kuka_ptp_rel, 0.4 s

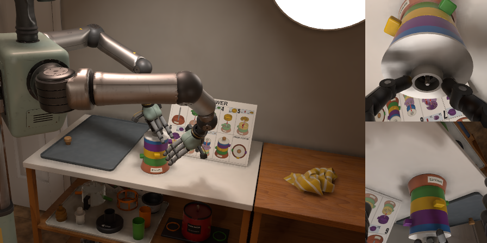R joints 96 30 -125 81 -30 30 -32, 604 -85 168, -4 54 -84, -100 -7 0, 126, tips 0 -75 145, 23 74 147, 0 74 147, -23 74 147. L joints 94 26 -110 98 -68 -17 75, 591 122 184, 31 4 -95, -7 100 2, 33, tips 0 27 145, 23 -85 142, 0 -23 146, -23 -89 140. Torso joints 845. Base. Camera -217 -1292 937, 51 76 -39, 84 -53 6

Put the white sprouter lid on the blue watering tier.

R: PTP_REL {A1 0.03, A2 0.06, A3 0.01, A4 0.14, A5 0.00, A6 -0.09, A7 0.02}
L: PTP_REL {A1 1.04, A2 0.50, A3 0.69, A4 1.05, A5 -1.19, A6 0.69, A7 0.59}
L: GRIP(39.4)
L: SET_thumb({thumb_x 0.0, thumb_y 7.6, thumb_z 1.1})
L: SET_middle({middle_x 0.0, middle_y -8.9, middle_z 1.2})
